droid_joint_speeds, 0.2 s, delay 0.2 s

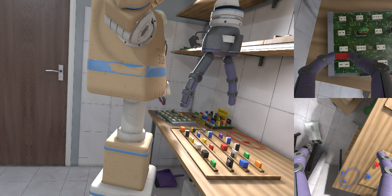R joints 150 59 -121 143 -81 34 129, 241 -342 1139, 0 0 -100, 77 64 0, 126, tips 0 -74 146, 0 74 147. L joints 16 19 98 97 43 -106 -19, 88 694 901, 43 27 -86, 53 -85 0, 19, tips 0 17 145, 0 -19 146. Torso joints 590. Base. Camera 158 -745 1204, -14 97 -19, 98 16 11

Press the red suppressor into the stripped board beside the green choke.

[0.00, 0.00, 0.00, 0.00, 0.00, 0.00, 0.00, 0.00, 0.000, 0.000, 0.000, 0.000, 0.000, 0.000, 0.19, 0.03, 0.01, -0.23, -0.01, 0.29, -0.06, 0.96, 0.000, 0.000, 0.000, 0.000, 0.000, 0.000, 0.000, 0.000, 0.000, 0.00]
